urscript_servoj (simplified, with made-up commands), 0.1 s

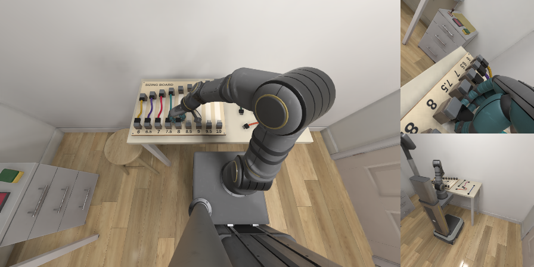R joints 3 10 34 129 54 33 -102, 320 264 850, 0 2 -100, 4 100 2, 20, tips 8 25 104, 18 57 105, 3 58 105. Torso joints 466. Base. Head 0 66. Camera 1 160 1415, 41 0 -91, 0 -100 0
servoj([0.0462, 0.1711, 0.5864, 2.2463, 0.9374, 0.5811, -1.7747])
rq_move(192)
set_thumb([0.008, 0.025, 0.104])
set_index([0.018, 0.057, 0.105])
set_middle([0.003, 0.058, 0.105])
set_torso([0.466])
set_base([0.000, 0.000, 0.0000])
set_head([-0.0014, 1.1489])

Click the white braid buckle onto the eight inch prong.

servoj([0.0518, 0.1319, 0.5970, 2.2926, 0.9765, 0.5804, -1.7839])
rq_move(238)
set_thumb([0.018, 0.049, 0.095])
set_index([0.017, 0.039, 0.098])
set_middle([0.004, 0.045, 0.100])
